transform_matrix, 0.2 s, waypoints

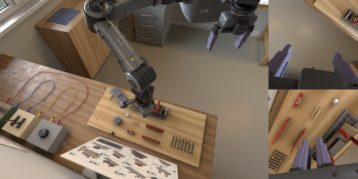R 459 -373 929, 1 0 -100, -92 -39 -1, 17. L 316 -55 1201, 0 0 -100, 0 -100 0, 94. Base. Camera 773 -367 1611, -56 -7 -83, 1 100 -9
right matrix: 0.392 -0.920 0.005 0.459 -0.920 -0.392 0.001 -0.373 0.001 -0.005 -1.000 0.929; gripper: 0.017
left matrix: 1.000 0.000 0.000 0.316 0.000 -1.000 0.001 -0.055 0.000 -0.001 -1.000 1.201; gripper: 0.094
base: 0.000 0.000 0.000

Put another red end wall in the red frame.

right matrix: -0.047 -0.999 0.002 0.489 -0.999 0.047 0.003 -0.413 -0.003 -0.001 -1.000 0.909
left matrix: 1.000 0.000 0.000 0.316 0.000 -1.000 0.000 -0.055 0.000 0.000 -1.000 1.201
